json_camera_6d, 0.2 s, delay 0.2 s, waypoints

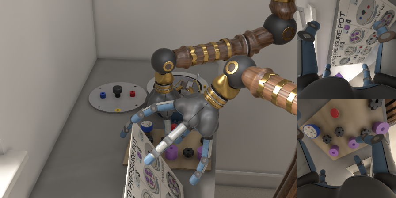R 55 121 1696, 2 85 53, 12 52 -84, 174, tips 0 -142 158, 52 0 179, 0 52 179, -140 0 160. L 44 129 1297, -63 69 36, 37 -14 92, 195, tips 0 110 179, 110 0 179, 0 -110 179, -110 0 179. Base. Camera 1078, -2 -85 -52
{"right": {"position": [0.055, 0.121, 1.696], "rotation": [0.993, -0.083, 0.090, 0.120, 0.523, -0.844], "gripper": 0.174, "thumb": [0.000, -0.142, 0.158], "index": [0.052, 0.000, 0.179], "middle": [0.000, 0.052, 0.179], "ring": [-0.140, 0.000, 0.160]}, "left": {"position": [0.044, 0.129, 1.297], "rotation": [-0.686, -0.709, 0.164, 0.368, -0.143, 0.919], "gripper": 0.195, "thumb": [0.000, 0.110, 0.179], "index": [0.110, 0.000, 0.179], "middle": [0.000, -0.110, 0.179], "ring": [-0.110, 0.000, 0.179]}, "base": [0.000, 0.000, 0.000]}

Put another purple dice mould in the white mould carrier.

{"right": {"position": [0.055, 0.135, 1.704], "rotation": [0.991, -0.085, 0.108, 0.136, 0.518, -0.844], "gripper": 0.174, "thumb": [0.000, -0.142, 0.158], "index": [0.052, 0.000, 0.179], "middle": [0.000, 0.052, 0.179], "ring": [-0.140, 0.000, 0.160]}, "left": {"position": [0.043, 0.129, 1.297], "rotation": [-0.690, -0.705, 0.162, 0.368, -0.149, 0.918], "gripper": 0.195, "thumb": [0.000, 0.110, 0.179], "index": [0.110, 0.000, 0.179], "middle": [0.000, -0.110, 0.179], "ring": [-0.110, 0.000, 0.179]}, "base": [0.000, 0.000, 0.000]}
